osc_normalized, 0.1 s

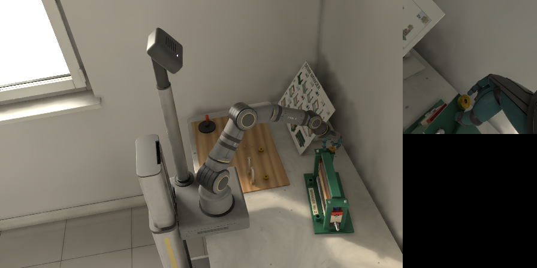R 593 154 943, -2 0 -100, 100 -4 -2, 27, tips 12 12 104, 13 66 106, 5 37 62. Base. Camera 13 -1085 2283, 2 74 -67, 98 -13 -12

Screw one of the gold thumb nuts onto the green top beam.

[0.000, 0.000, 0.000, -0.001, 0.002, 0.012, 0.32, 0.000, 0.000, 0.000, 0.000, 0.000, 0.000, 0.000, 0.000, 0.000, 0.000, 0.000, 0.000]
